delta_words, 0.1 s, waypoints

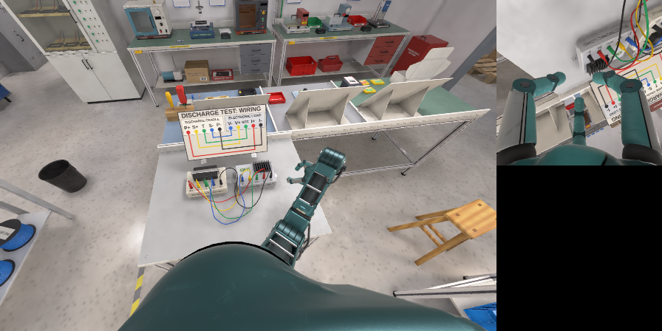R 206 621 417, -37 77 52, -69 -60 41, 50, tips 0 -34 152, 29 17 153, -29 17 153. Base. Camera 791, 0 79 61, 100 0 0

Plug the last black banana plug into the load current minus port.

done
